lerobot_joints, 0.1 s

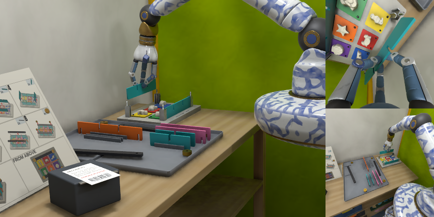R joints 8 52 1 66 0 52 -5, 684 -75 912, 17 0 -99, 99 -3 17, 14, tips 0 -4 145, 17 11 147, -17 11 147. Torso joints 538. Base. Camera -255 1605 1286, 44 -86 -24, -89 -45 -4
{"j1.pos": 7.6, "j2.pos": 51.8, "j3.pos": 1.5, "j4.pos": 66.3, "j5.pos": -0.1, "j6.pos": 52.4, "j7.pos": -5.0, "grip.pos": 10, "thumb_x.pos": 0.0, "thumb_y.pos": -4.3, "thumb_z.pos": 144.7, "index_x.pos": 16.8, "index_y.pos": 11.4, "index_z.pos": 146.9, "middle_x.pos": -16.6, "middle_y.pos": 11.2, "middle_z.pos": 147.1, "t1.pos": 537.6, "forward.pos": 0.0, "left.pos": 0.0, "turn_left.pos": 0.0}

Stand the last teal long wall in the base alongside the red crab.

{"j1.pos": 6.1, "j2.pos": 51.2, "j3.pos": 0.3, "j4.pos": 69.1, "j5.pos": -1.4, "j6.pos": 49.1, "j7.pos": -4.0, "grip.pos": 0, "thumb_x.pos": 0.0, "thumb_y.pos": 6.4, "thumb_z.pos": 138.6, "index_x.pos": 15.9, "index_y.pos": 2.4, "index_z.pos": 144.4, "middle_x.pos": -13.9, "middle_y.pos": 1.3, "middle_z.pos": 144.2, "t1.pos": 537.6, "forward.pos": 0.1, "left.pos": 0.2, "turn_left.pos": 0.0}
